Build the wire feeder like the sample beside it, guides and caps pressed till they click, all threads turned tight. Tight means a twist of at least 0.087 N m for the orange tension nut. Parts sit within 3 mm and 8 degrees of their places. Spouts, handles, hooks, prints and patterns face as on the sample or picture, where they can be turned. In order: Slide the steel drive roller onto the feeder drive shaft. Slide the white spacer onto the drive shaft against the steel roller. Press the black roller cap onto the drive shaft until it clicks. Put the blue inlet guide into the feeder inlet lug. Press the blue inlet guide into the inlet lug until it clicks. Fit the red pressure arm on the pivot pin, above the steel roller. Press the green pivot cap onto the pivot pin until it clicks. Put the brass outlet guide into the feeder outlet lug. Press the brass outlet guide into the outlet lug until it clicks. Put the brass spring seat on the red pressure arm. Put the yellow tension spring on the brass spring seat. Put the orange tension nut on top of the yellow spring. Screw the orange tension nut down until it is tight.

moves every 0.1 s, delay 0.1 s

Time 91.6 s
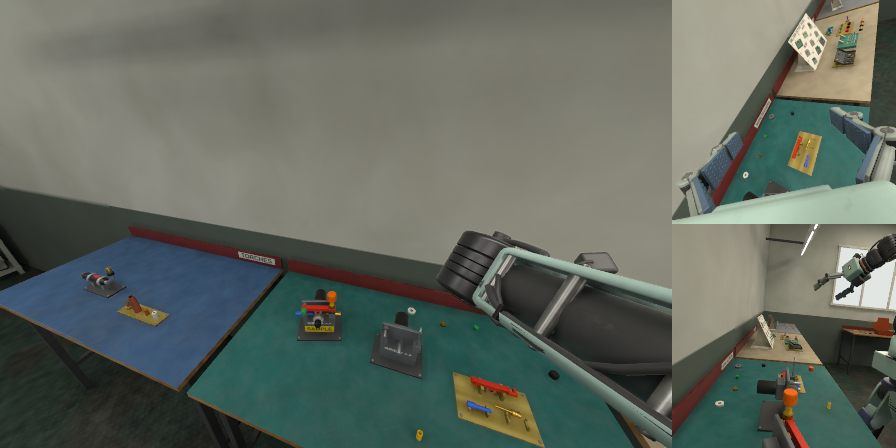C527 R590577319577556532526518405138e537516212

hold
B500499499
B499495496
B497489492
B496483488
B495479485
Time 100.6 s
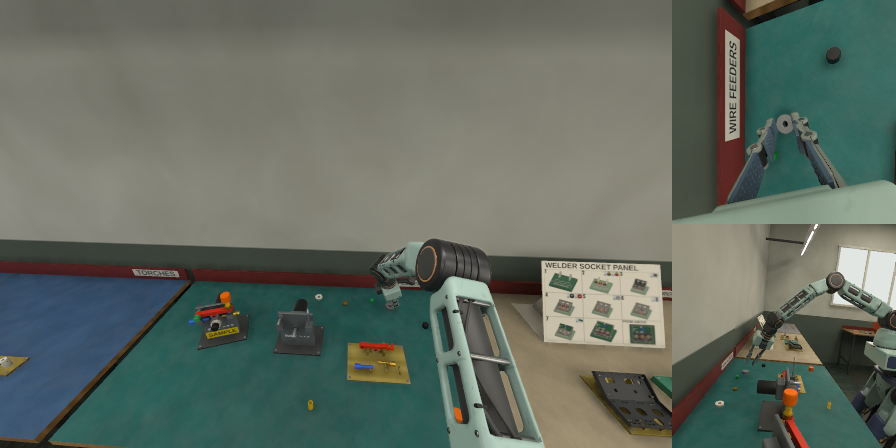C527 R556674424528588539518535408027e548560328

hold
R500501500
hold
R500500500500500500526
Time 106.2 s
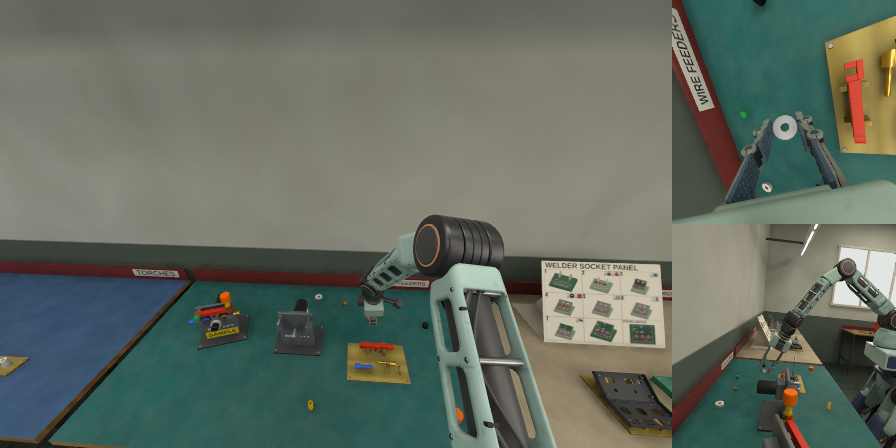C527 R531673403509591540494541409038e541544318

R477497478504512512500
R475497478504513512500
R474497477503513512500
R475497478503513512500
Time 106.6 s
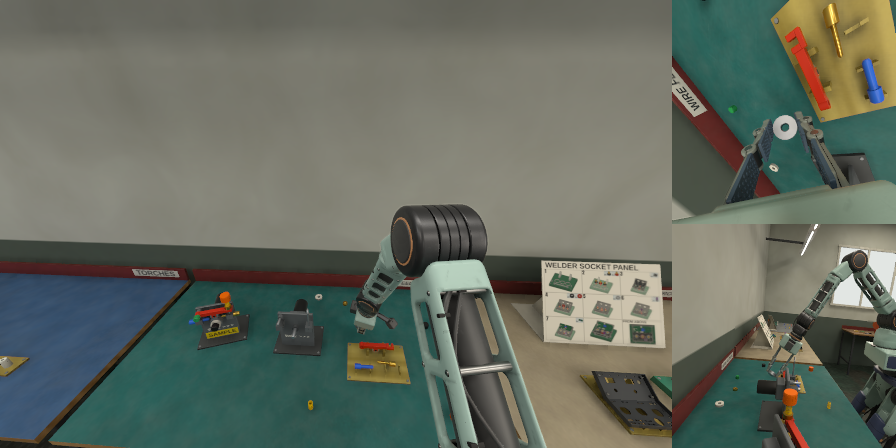C527 R521672393499589545468543415038e528538312

R476497480504513512500
R473496480504513513500
R473496480504513512500
R474496480504513512500
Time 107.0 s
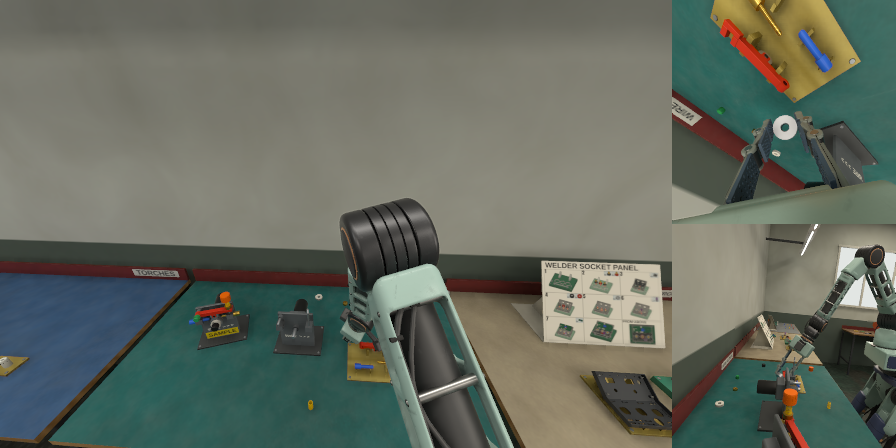C527 R509671384491586551444538426038e512535304

R473497481504512512500
R472497482505512513500
R471497482505513513500
R471496483504513512500
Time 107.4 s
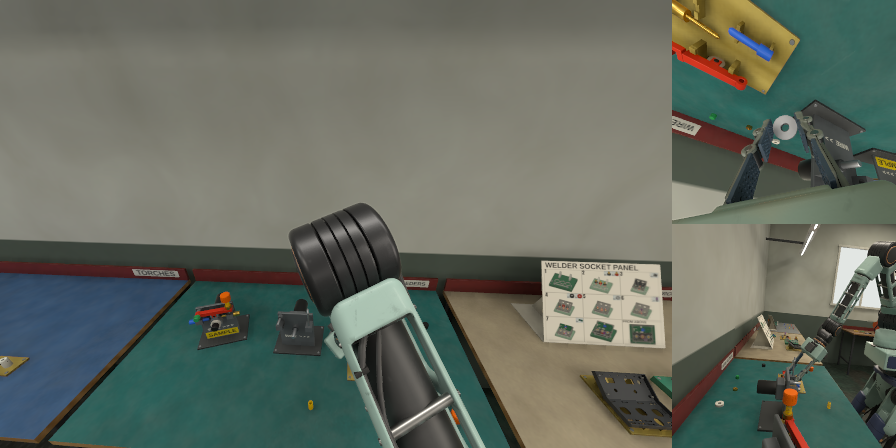C527 R497669375486580559425530441038e499534297

R471496483504512512500
R471497483504512513500
R471497483504513513500
R471496484504513512500
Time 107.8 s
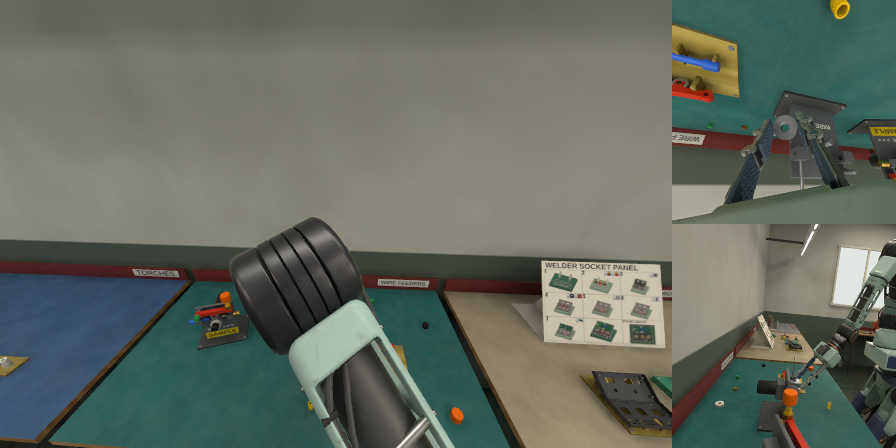C527 R484668367484573567410517459038e489535289

R470496483504512512500
R470496483505512513500
R471496485505513513500
R475497493504513512500
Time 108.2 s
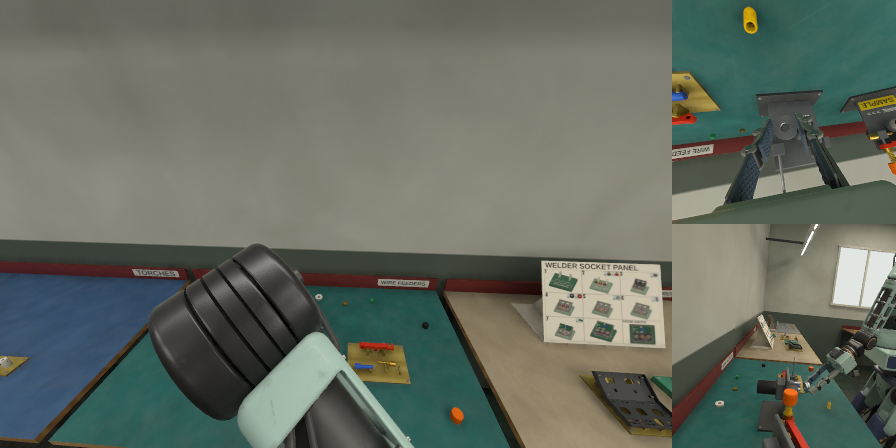C527 R472666360484565574402501478038e480538279

R481498501504512512500
R488498510505511512500
R494499517504511512500
R498500517503508509500
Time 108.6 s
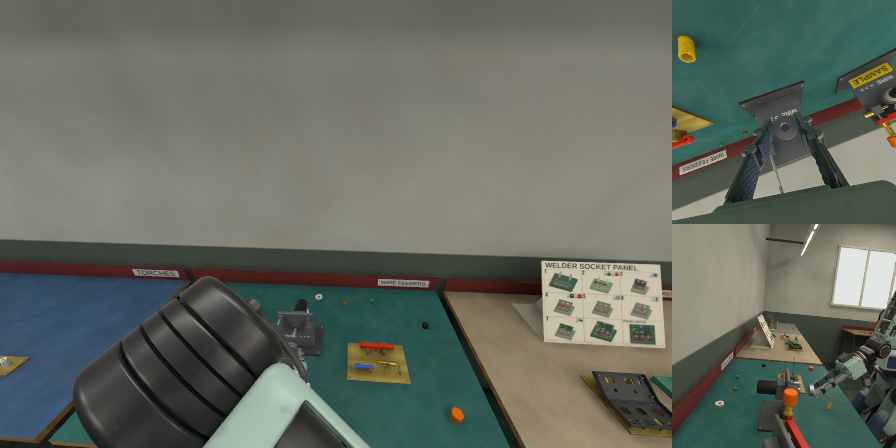C527 R463665360488557581401484497038e474542275

R500500513502505506500
R500499506501503503500
hold
R500500500
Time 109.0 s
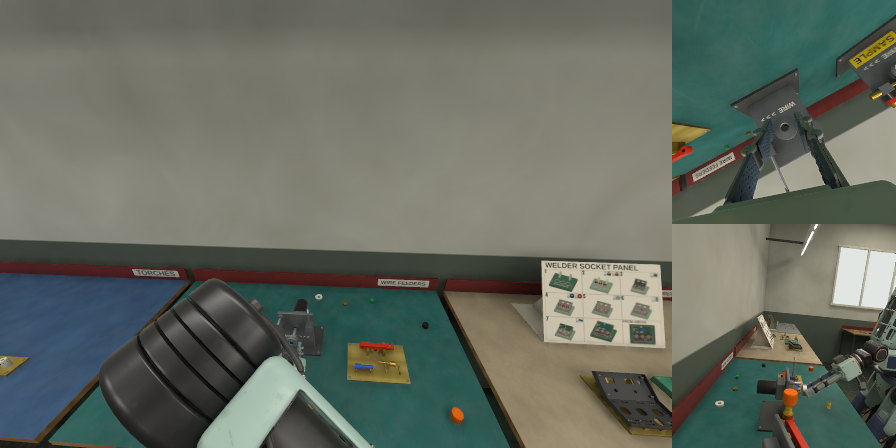C527 R462665365490554584404474505038e473544278

hold
hold
R501500501
R502501502
R502501503
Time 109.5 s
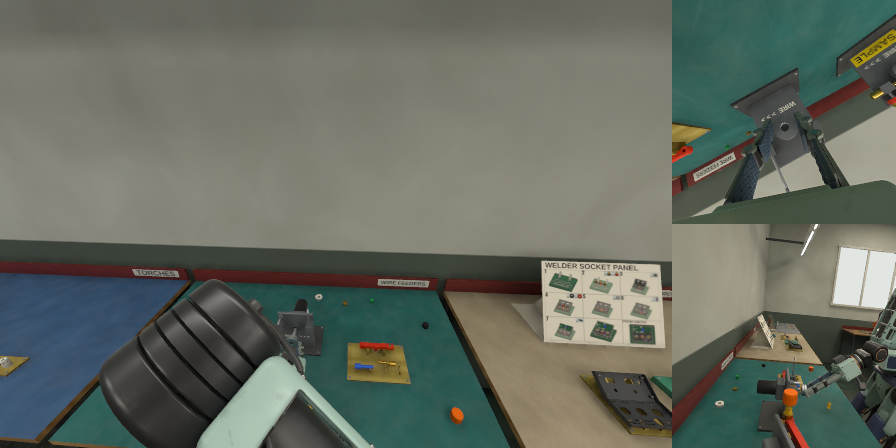C527 R463665366490554584404474506038e473545278

R501500504
R500499505
R500500505
R501500505
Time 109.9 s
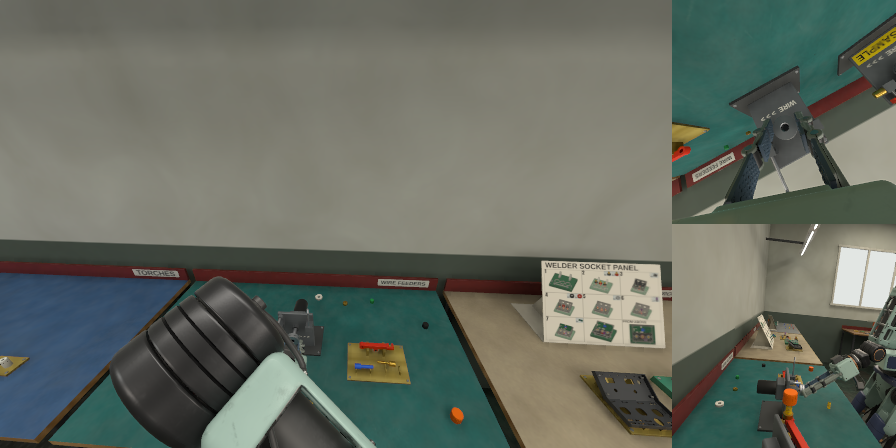C527 R463665368490554584404474506038e473545279

R501500506
R501500506
R501500505
R501500505
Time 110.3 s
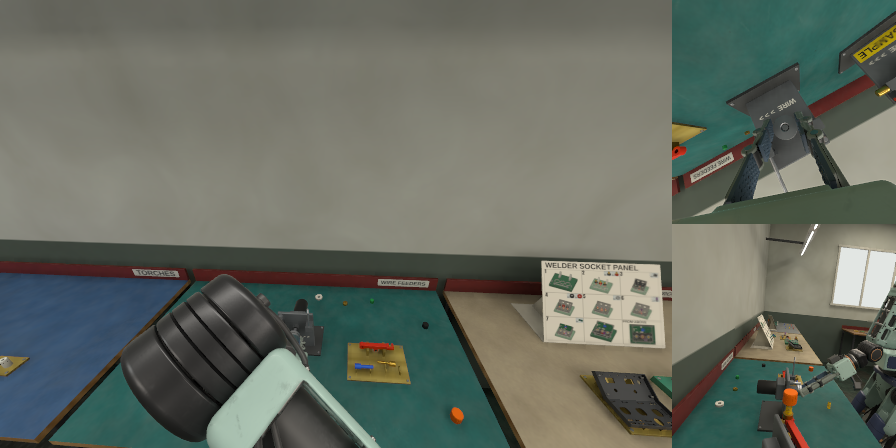C527 R463665370490554584404474505038e474545281

R500500505
R500500505
R501500505
R501500506
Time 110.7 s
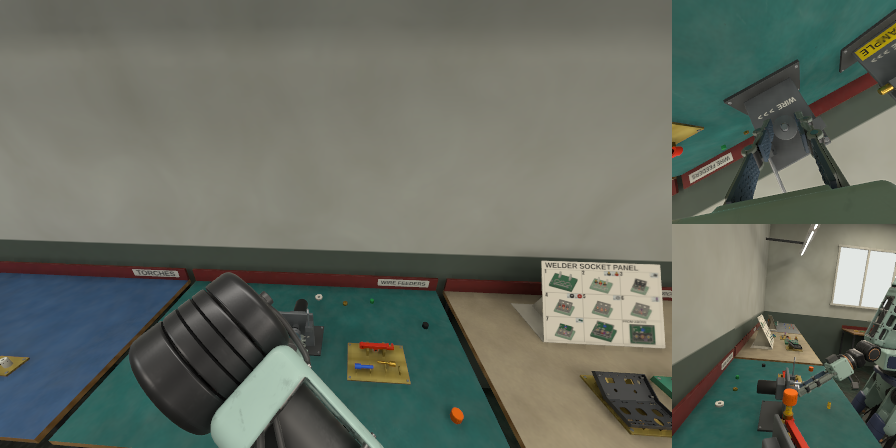C527 R463665372490554584404474505038e474546282

R501500506
R501500505
R501500505
hold
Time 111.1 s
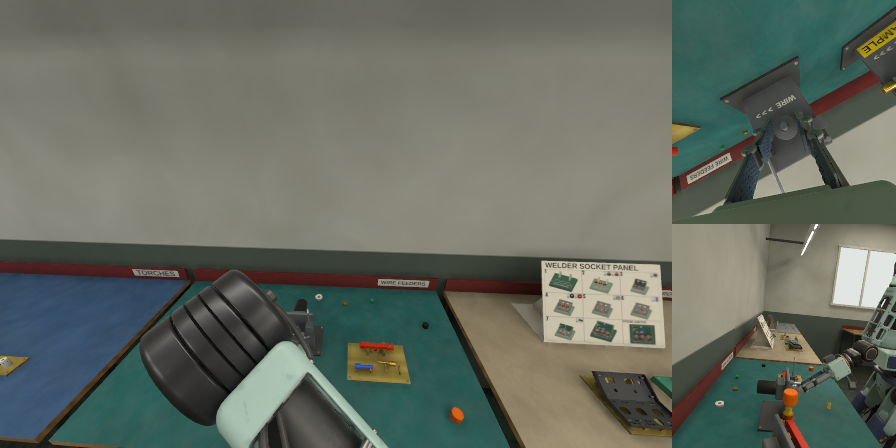C527 R463665375490554584404474505038e474546283

R500500501
R500500501500500500500
hold
R500500501500500500511
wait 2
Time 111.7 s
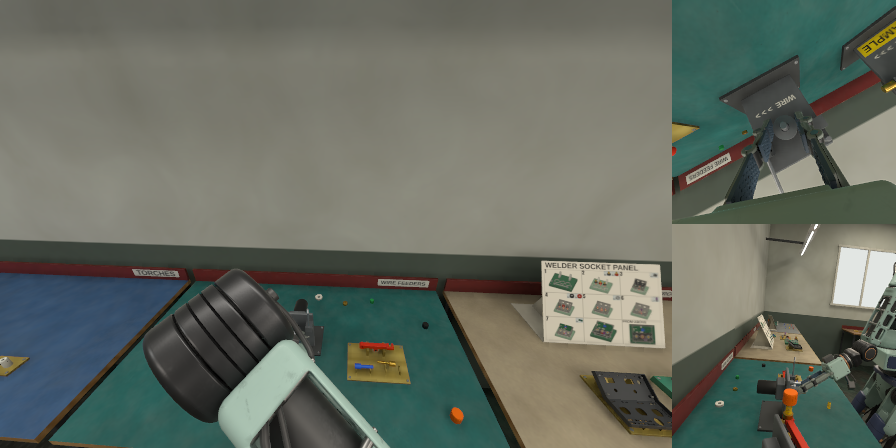C527 R463665375490554583404474505039e475546284

hold
hold
R500498496499501502500
R500494491499504505500
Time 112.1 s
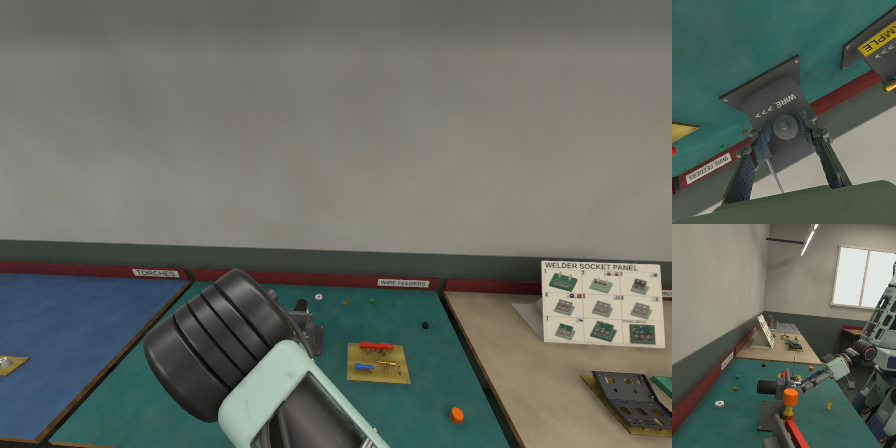C527 R464665375490554584404474505049e475546284

R501488485498507508500
R502484481496509511500
R506479484495510513500
R510474488495511514496e524472487
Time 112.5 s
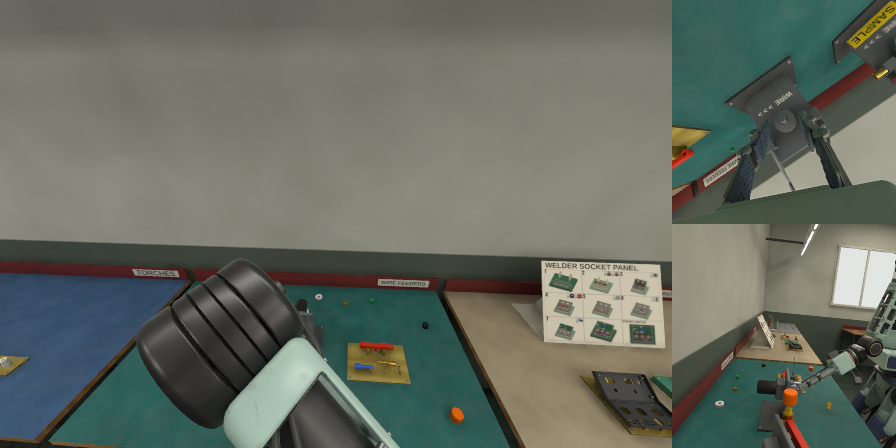C527 R464661369491556582408463515049e479540281

R514470493496512514500
R516468497496511514500
R518468500495511514500
R518468501495511514500
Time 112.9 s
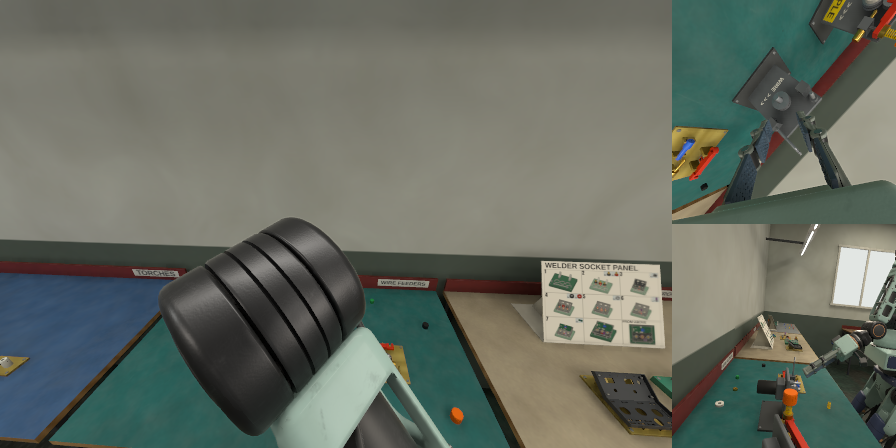C527 R470648366492560580422446533045e491527275

R517471503496511514500
R516474506496511514500
R517477511495511514500
R516480515495511514500
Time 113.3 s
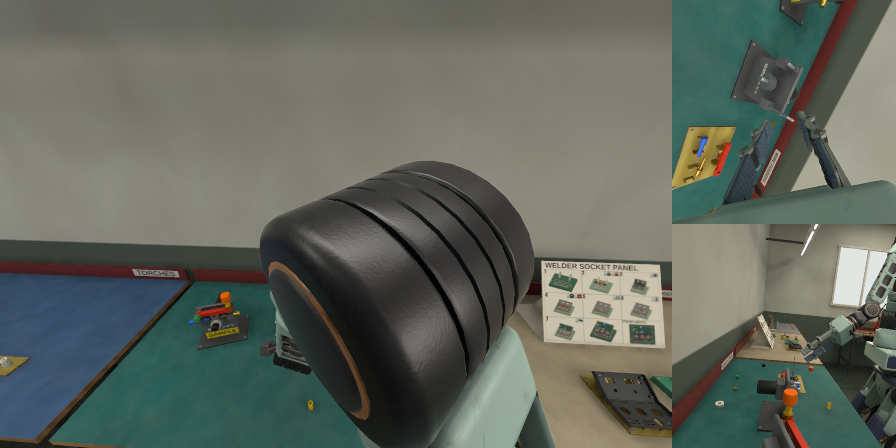C527 R477635367492564577442434548045e507518270

R515486520496511513500
R515491526496511513500
R512498529496511514500
R509504530496511514500
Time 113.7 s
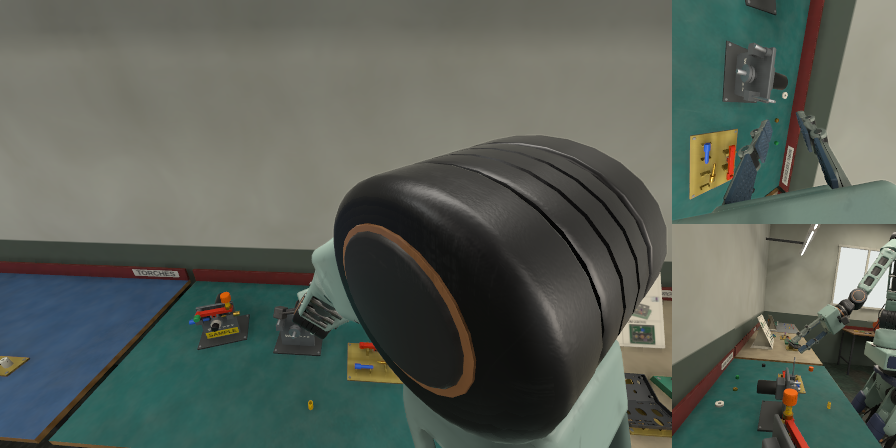C527 R484628376490567573466429561045e514516271

R505510530496511514500
R502512529496511514500
R501514528496511514500
R500517528496511514500
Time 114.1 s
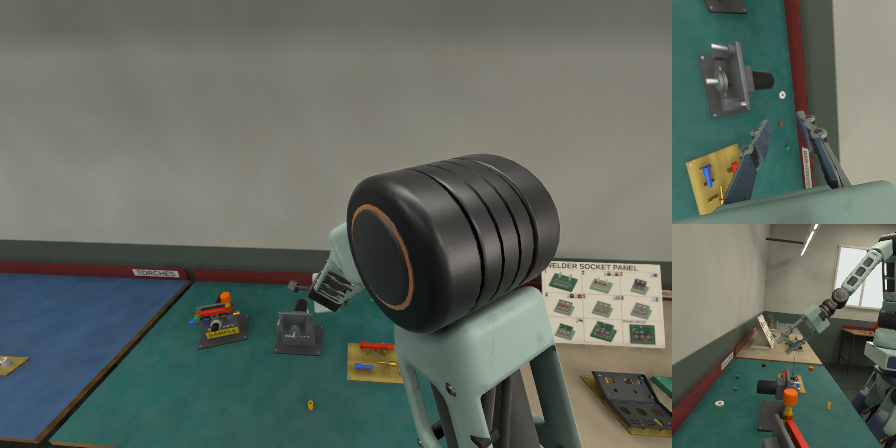C527 R487632389488570570493429570045e515519282

R499518528496510514500
R498519528496510514500
R497520528496511514500
R496521527496511514500
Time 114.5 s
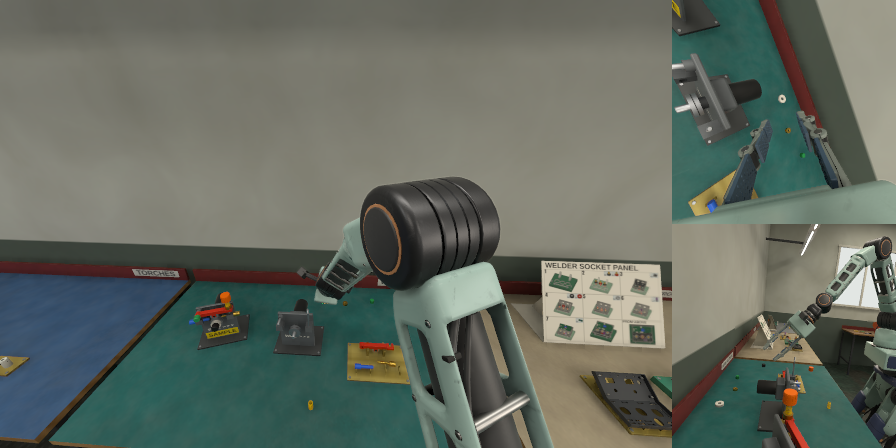C527 R487640402485572568520435573045e519527297

R496522527496511514500
R496522527496510515500
R496523527496510515500
R497523527496511514500
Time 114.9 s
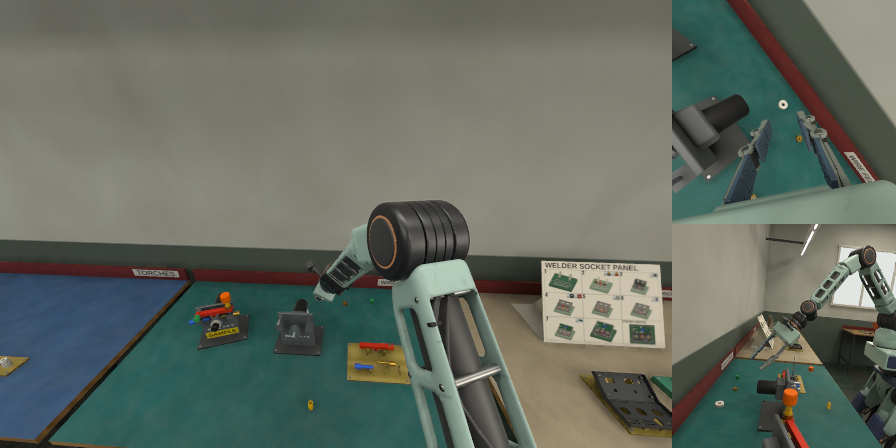C527 R485650414480573566545447572045e524537311

R495523526496511514500
R495523527496511514500
R496524527496510514500
R496524527496510514500
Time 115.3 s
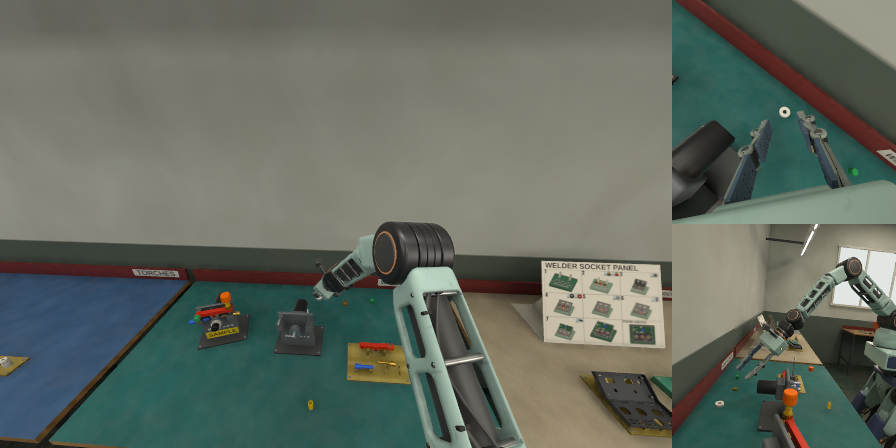C527 R483660426475573564567465566045e527550322

R496524524497511514500
R496525521497511514500
R497525518496510513500
R496522513497509512500
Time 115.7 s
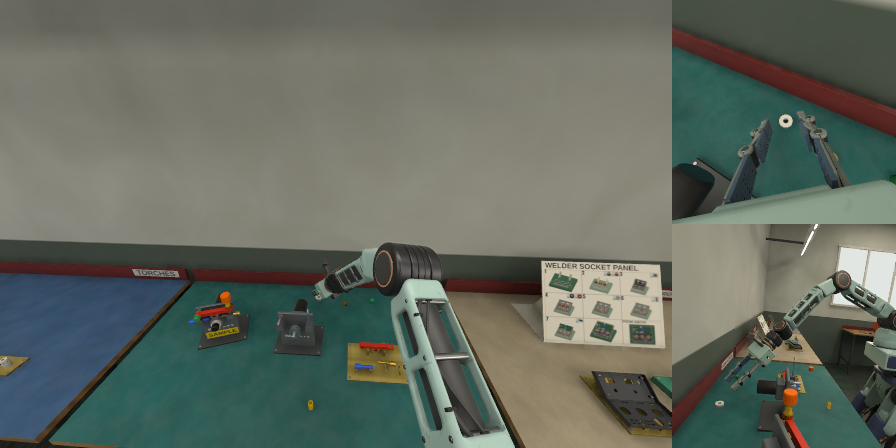C527 R482671436470571564582485555045e530565330

R496518508498507509500
R499512506499505506500
R498506503499502503500
hold
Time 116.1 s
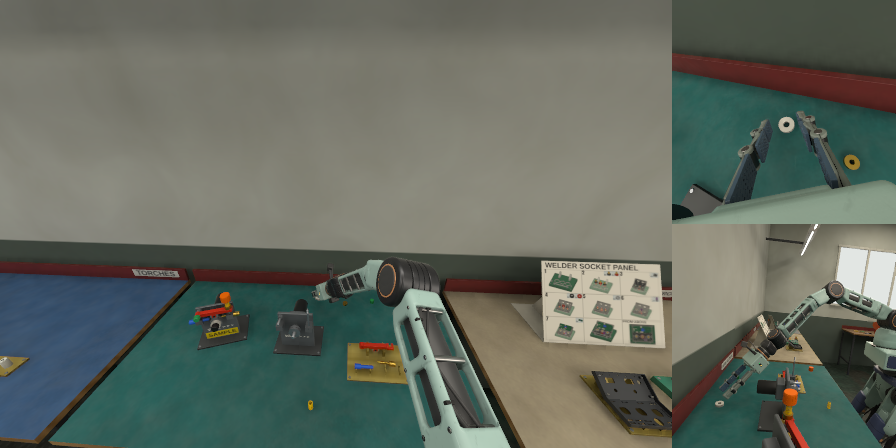C527 R481679441468569565589499545045e533575334

R499500500500500500500
R500500499
hold
hold
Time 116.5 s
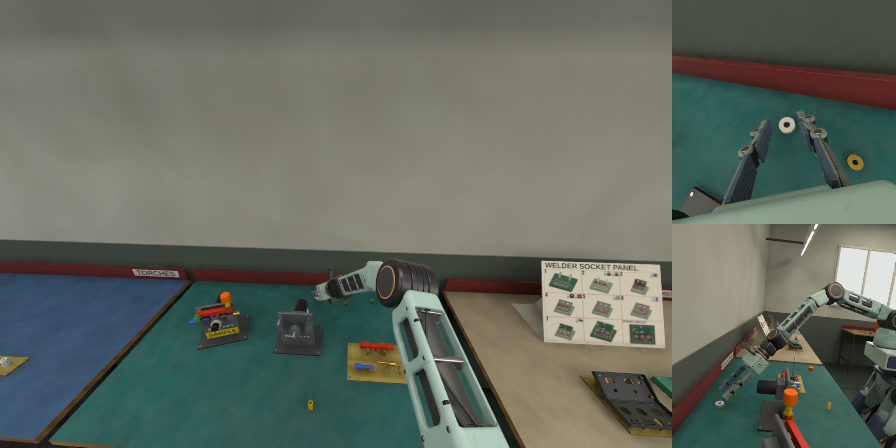C527 R481679441467569564589500545045e533576334

R499504502
R498508504
R497513506
R497514507
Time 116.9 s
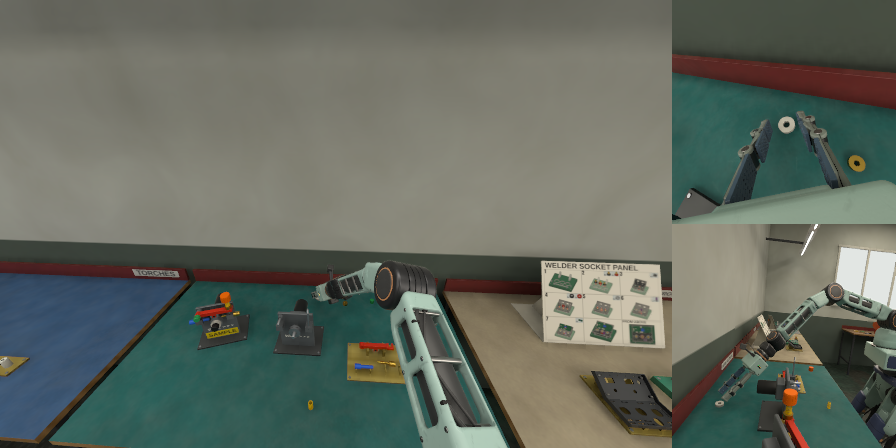C527 R480681442467569564589500545045e531578334

R497513506
R498509505
R499505503
hold
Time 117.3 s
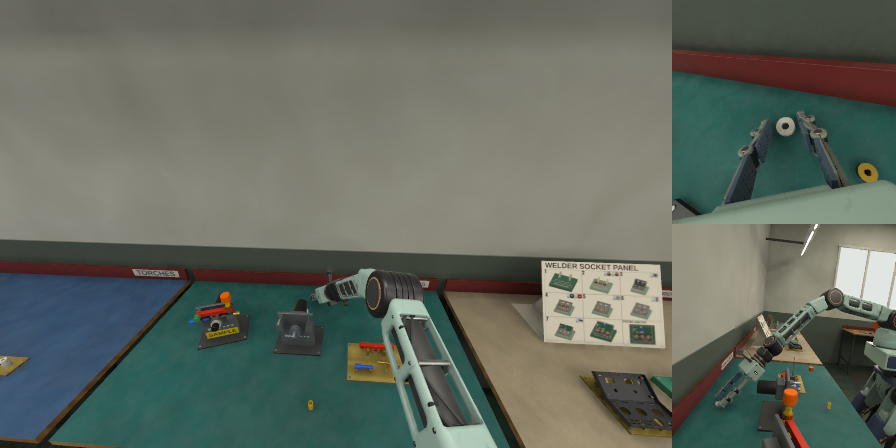C527 R479686444467569564589500545045e527583335

hold
R501500500501500500474
hold
R500500500500500500500
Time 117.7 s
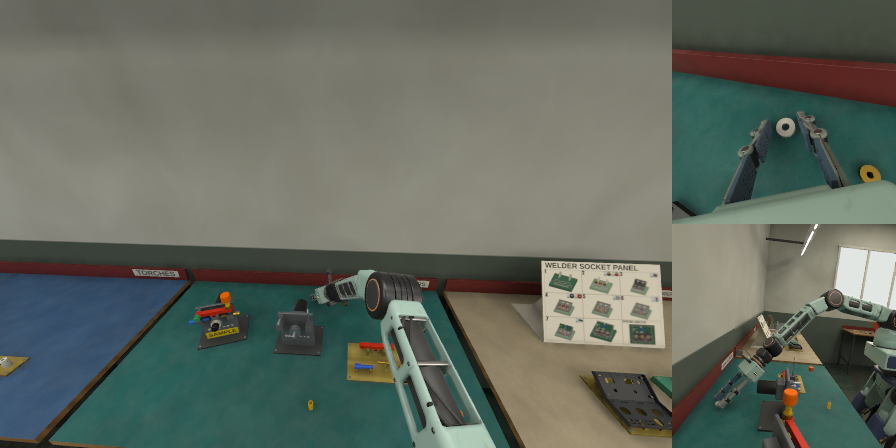C527 R479687445467569565589500545045e528584336

hold
hold
hold
hold
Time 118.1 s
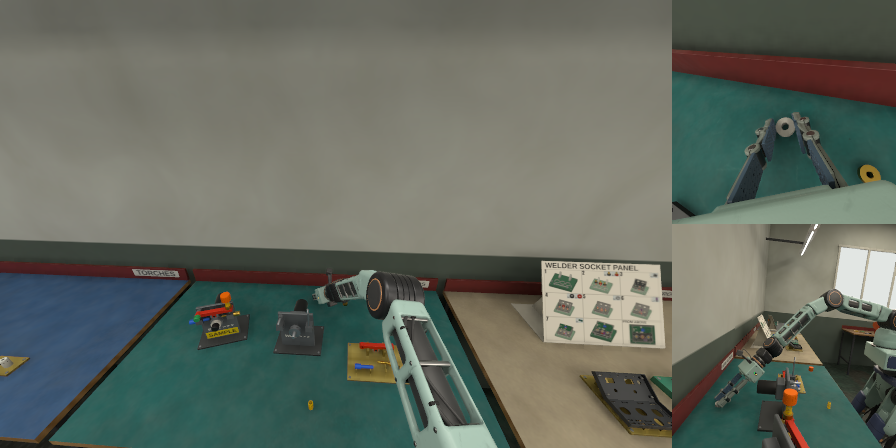C527 R479687445467569565589500545030e528584335

R500497499501499499500
R500491498504498497500
R502483496507496495500
R504476492510493494500
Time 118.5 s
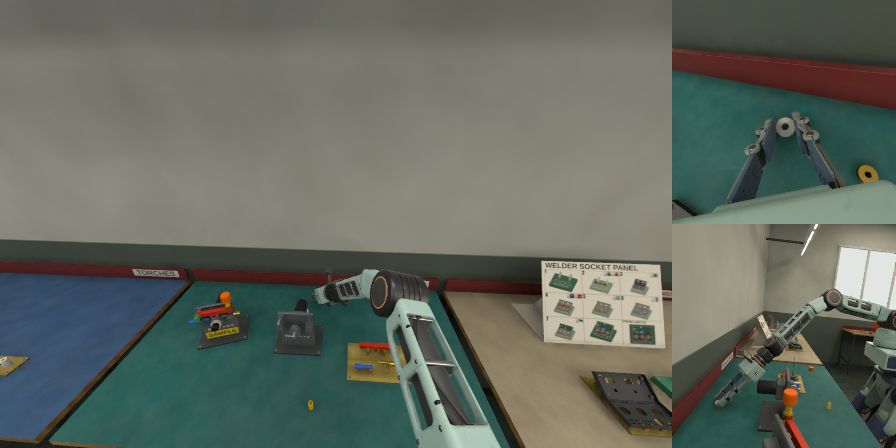C527 R479685444468568566589497546030e532584336

R509474482512492493500
R513476472513492492500e557496491
R516477465514491492500e554494487
R519480460513491492500
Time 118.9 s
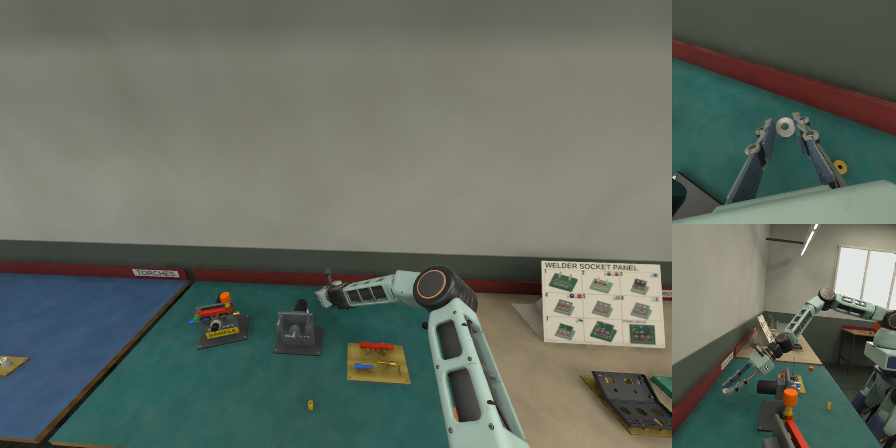C527 R483674436469560574582478552030e555582334

R519484457513491492500
R516488457513491492500
R513491456513492491500
R509493455513492491500
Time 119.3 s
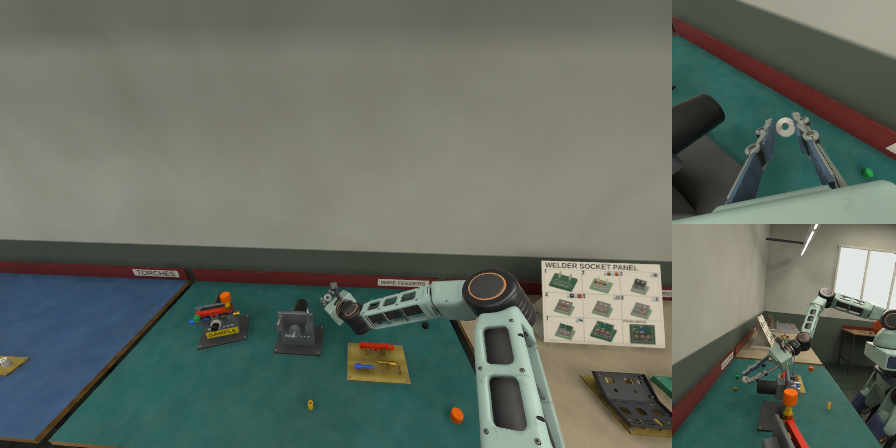C527 R491666418465547581571456556030e576579326

R505497453513492491500
R502500454512492491500
R499503453513492491500
R497505453513492491500
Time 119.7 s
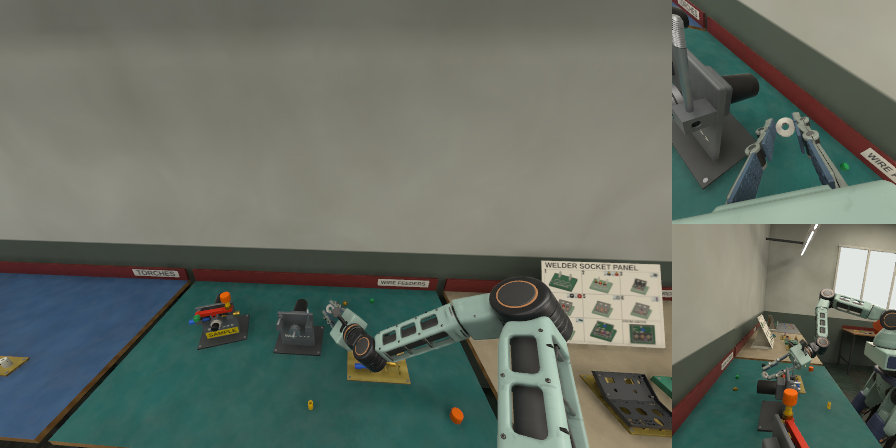C527 R494663399461535585557437552030e585580322

R494507454512492491500
R491508454512492491500
R487508456513492491500e490520510
R484507458513491491500
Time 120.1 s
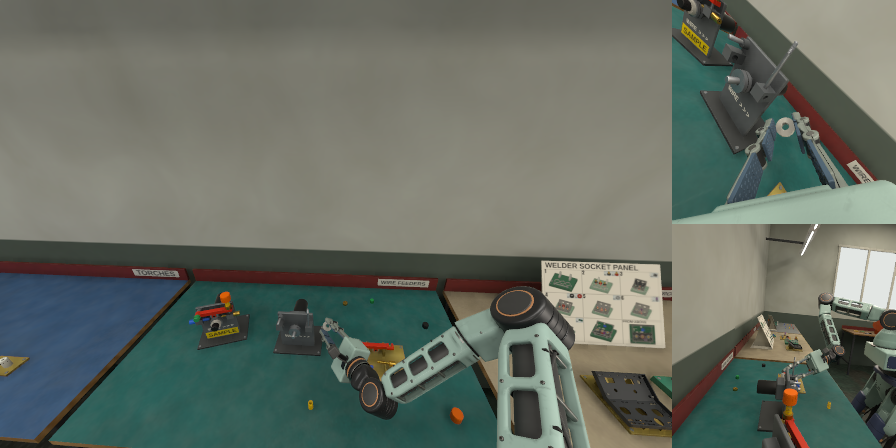C527 R491664379455523586542420544030e586586322

R480506464513492491500
R475504467513492491500
R466502474513492491500
R460501482513492491500
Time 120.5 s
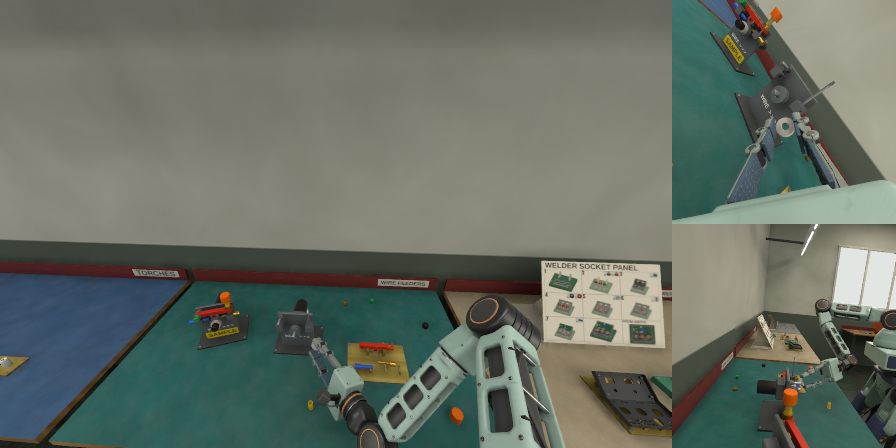C527 R482666362447512584525408530030e578596327

R463500492513492491500
R470500501513492491500e469497512
R482500512512492492500
R492501520510493492500
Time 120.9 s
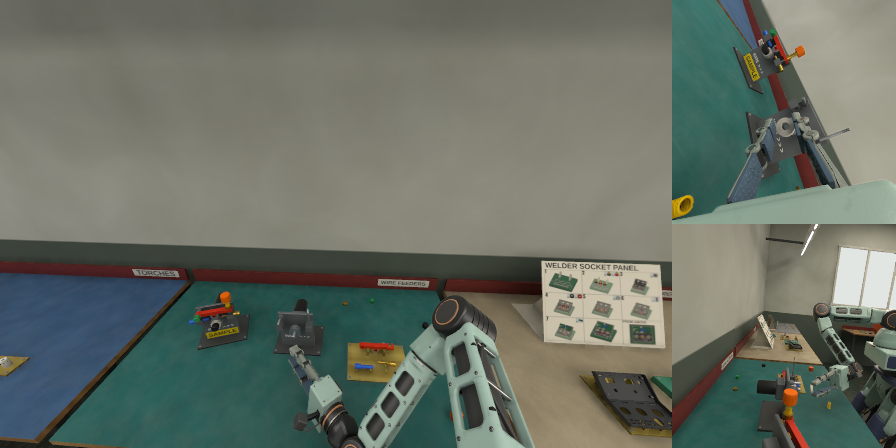C527 R467665358438504579510401512030e564600333

R499501519508495494500
R501501514505497496500
R501501507502499498500
hold
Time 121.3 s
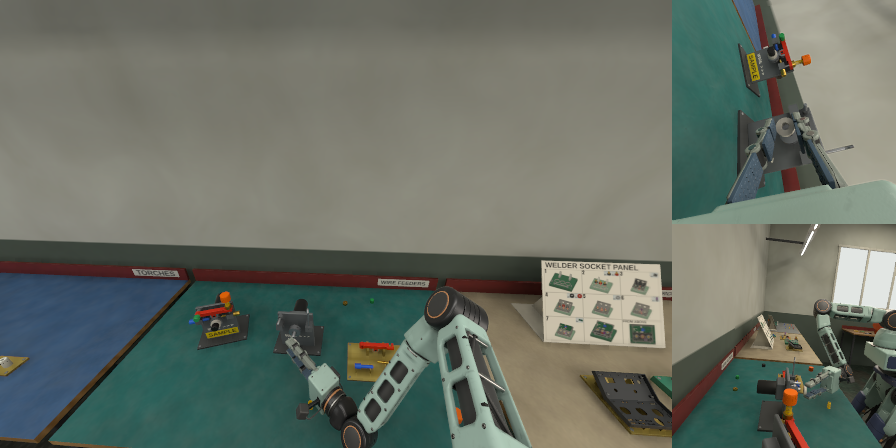C527 R465666365432500574501400500030e561596334

hold
R501499501
R501499503501500500500
R501499505
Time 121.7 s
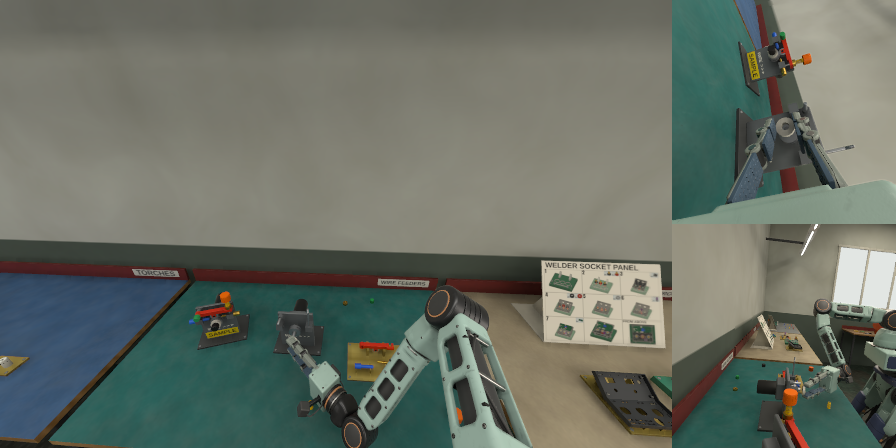C527 R465665366432500574500400500030e561595334

R500500506
R500500506
R500500505
R501500505
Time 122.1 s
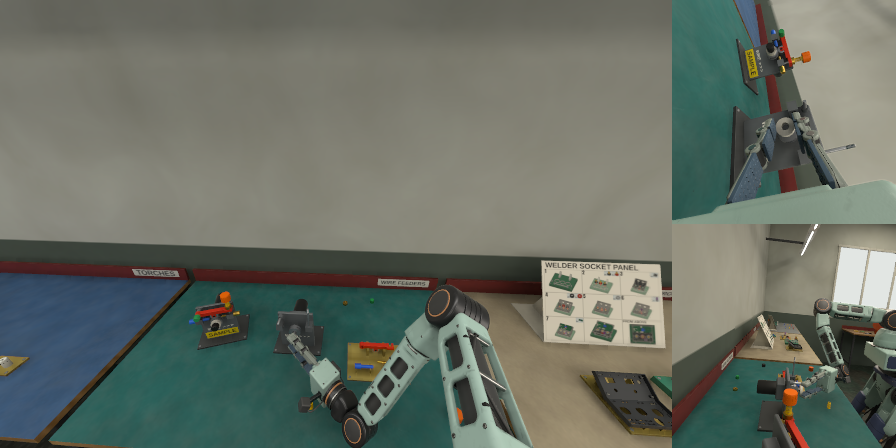C527 R465665368432499574500400499030e561595334

R501500505
R500500505
R500500505
R500500505
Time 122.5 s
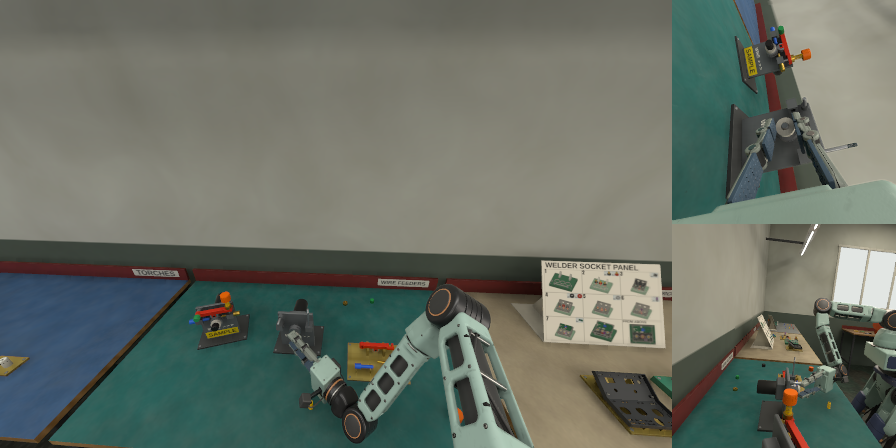C527 R466665371432499574500400499030e561594334

R501500505
R501500505
R500500503
hold
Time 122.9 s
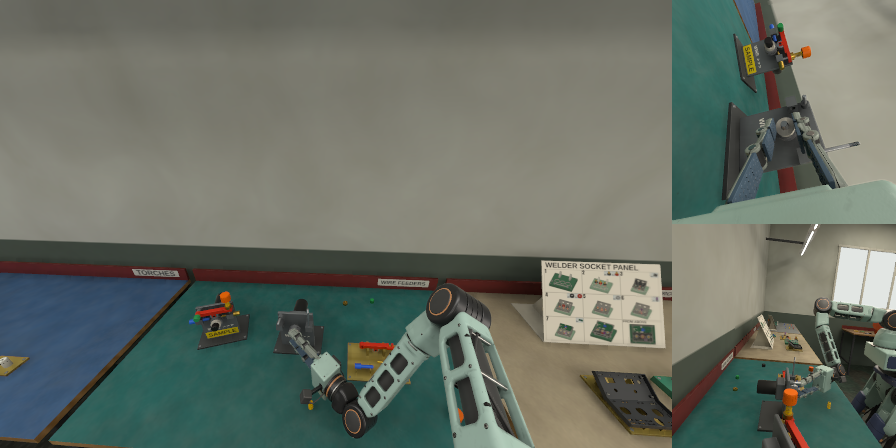C527 R466665372432499573500400499030e561594334

hold
R500500501501500500511
hold
R500500501500500500500
hold
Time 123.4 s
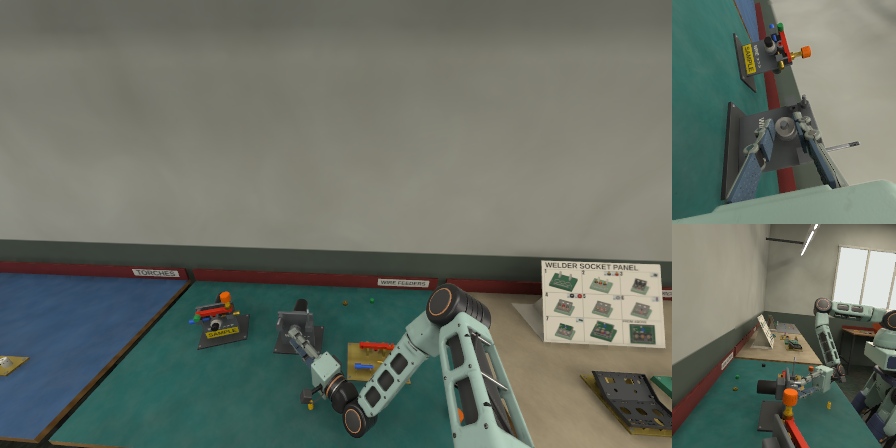C527 R466665373432499573500400498039e561594334

R502500497499501501500
R505500493497503502500
R511500488494505504500
R517499485491507507500
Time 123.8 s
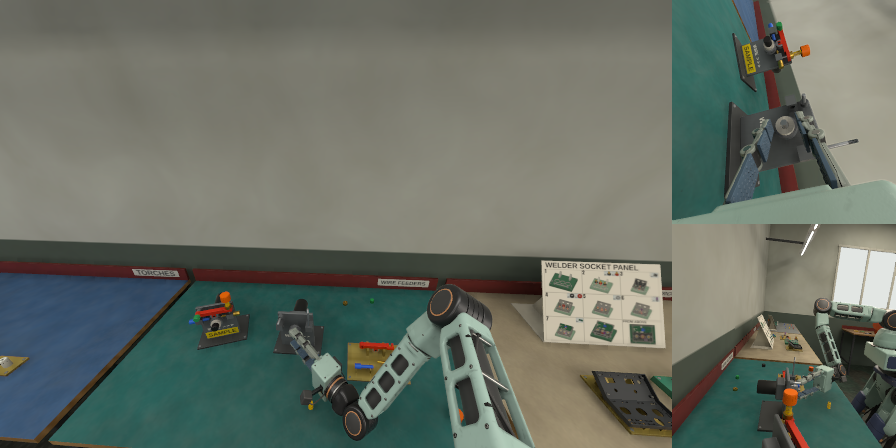C527 R467665371433500575501400501041e562594334

R525500488489509509500
R532500496488509509500
R537501504488509510495
R541502509488510510500
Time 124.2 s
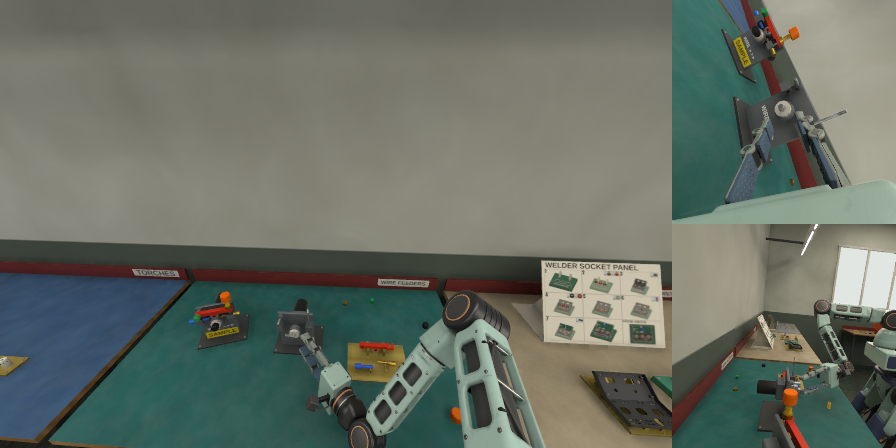C527 R477665367443505582514402516041e572596331

R542503512488510509500e529491484
R542502512489510509500e526488484
R542503512488510509500
R542502512488510509500
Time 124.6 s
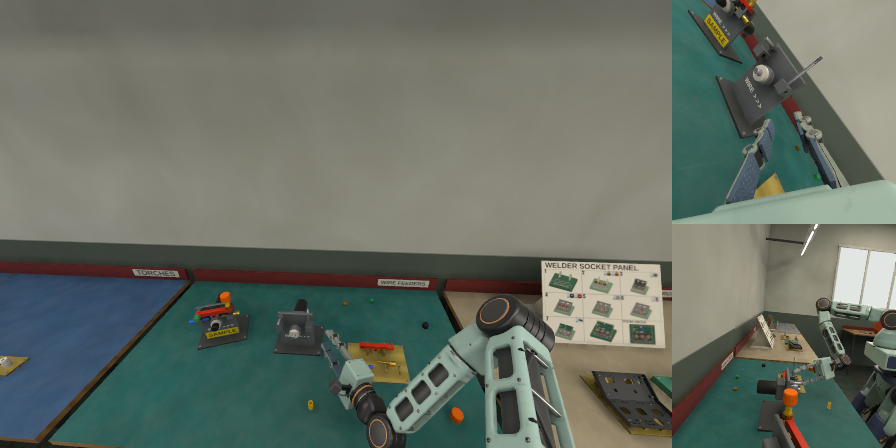C527 R496666372455513588531410529036e585592324

R542502512488510509500
R542502513488510509500
R543502513488510510500
R543502513488510510500
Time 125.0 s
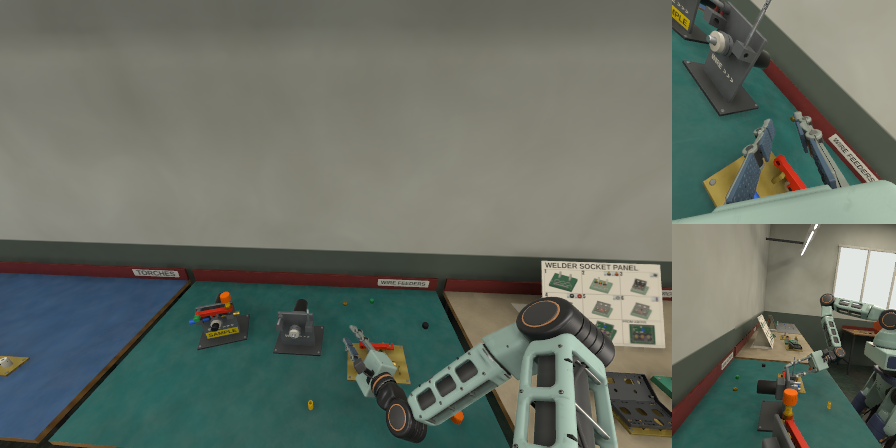C527 R514668377465524591548422539036e596584314

R543502513488510509500
R542502513488510509500
R543502514488510509500
R543502513488510509500e506478480
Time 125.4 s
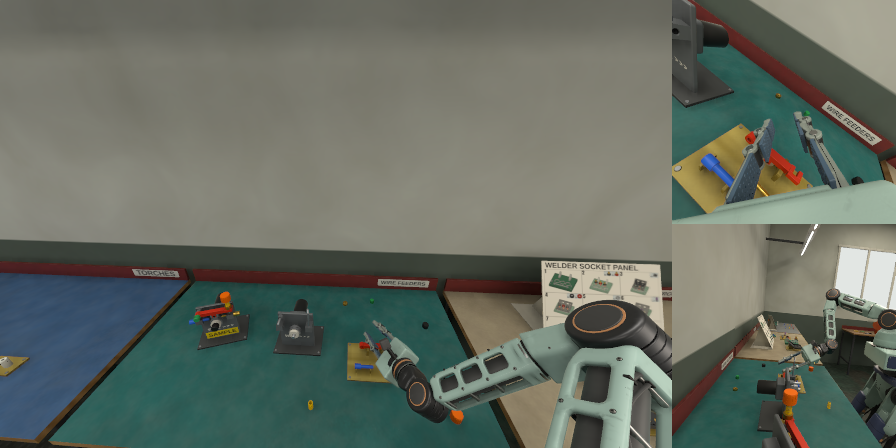C527 R533668383475536590565438544036e604575303

R545502514488510509500
R544502514488510509500
R544503513488510509500
R543503513488510509500
